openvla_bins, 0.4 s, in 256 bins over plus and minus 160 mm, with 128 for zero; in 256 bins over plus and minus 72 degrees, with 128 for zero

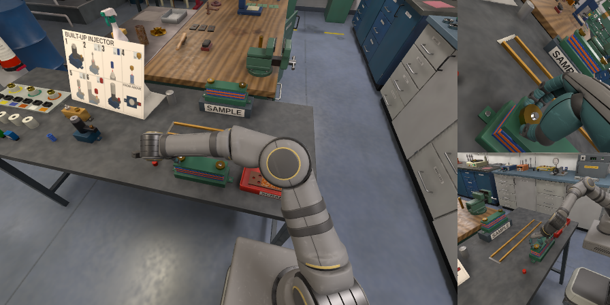R -178 17 693, -1 62 79, 19 -77 61, 22, tips 7 22 103, 20 54 105, 4 60 105. Base. Head 13 52. Camera 647, 0 -61 -79

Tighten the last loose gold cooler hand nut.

128 128 128 128 129 128 23 130 127 129 128 129 129 128 127 127 128 128 128 128 128
